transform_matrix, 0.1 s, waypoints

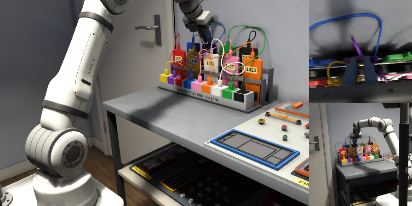R 770 88 988, 56 -5 -83, -8 -100 0, 11. Base. Camera -181 -621 1152, 63 70 -34, 72 -69 -7
matrix: 0.823 -0.077 0.562 0.770 -0.061 -0.997 -0.047 0.088 0.564 0.004 -0.826 0.988; gripper: 0.011
base: 0.000 0.000 0.000

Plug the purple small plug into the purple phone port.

matrix: 0.823 -0.080 0.563 0.769 -0.066 -0.997 -0.045 0.088 0.565 0.000 -0.825 0.989; gripper: 0.028
